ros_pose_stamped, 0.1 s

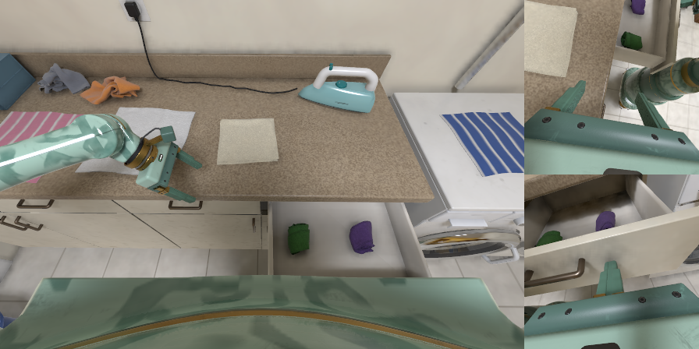R 112 -339 805, 87 0 -50, 0 -100 -1, 0. L 373 177 997, 0 -57 -82, -100 1 -1, 89. Base. Head 0 58. Camera 105 0 1460, 53 0 -85, 0 -100 0
right_pose: {position: {x: 0.1120, y: -0.3394, z: 0.8052}, orientation: {x: -0.866, y: 0.003, z: -0.499, w: 0.002}}
right_gripper: {position: 0.0000}
left_pose: {position: {x: 0.3729, y: 0.1768, z: 0.9974}, orientation: {x: 0.671, y: -0.679, z: 0.213, w: 0.209}}
left_gripper: {position: 0.0893}
base: {forward: 0.0000, left: 0.0000, turn_left: 0.000}
head: {pan: -0.001, tilt: 1.013}

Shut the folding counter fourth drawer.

right_pose: {position: {x: 0.1191, y: -0.3395, z: 0.8049}, orientation: {x: -0.867, y: 0.003, z: -0.499, w: 0.003}}
left_pose: {position: {x: 0.3731, y: 0.1768, z: 0.9972}, orientation: {x: 0.671, y: -0.679, z: 0.213, w: 0.209}}
